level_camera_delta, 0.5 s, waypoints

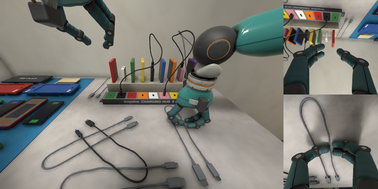R 142 261 215, -1 100 0, 100 1 -2, 5, tips 0 -11 129, 12 11 130, -12 10 130. L -115 16 277, 0 70 71, -100 0 -1, 31, tips 0 24 145, 12 -23 147, -12 -24 147. Base. Head 0 33. Camera 260, 0 54 84, 100 0 0

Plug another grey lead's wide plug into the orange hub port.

R500501500500500500495t500506500i500493500m500493500 L500499500500500500501t500500500i500499500m500500499 B500500500 E500500
